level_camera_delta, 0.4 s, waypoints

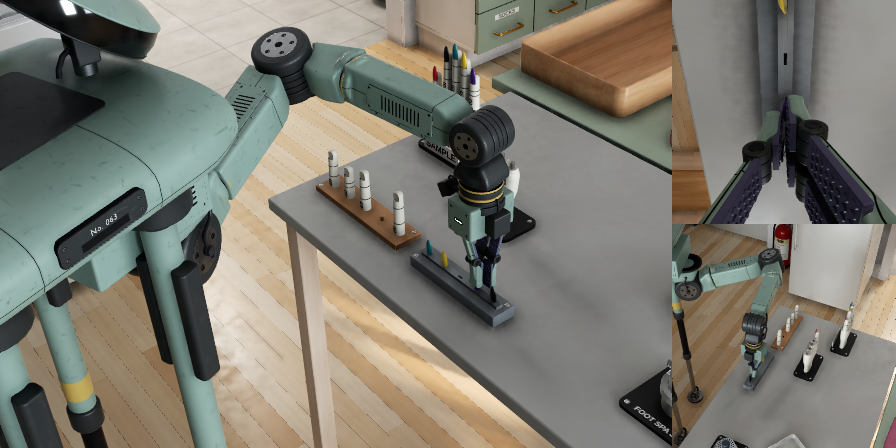R 148 974 1189, 0 100 0, 82 0 57, 2. Base. Camera 1034, -4 59 81, 100 7 0

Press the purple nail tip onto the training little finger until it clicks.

R499483501500500500498 B500500500
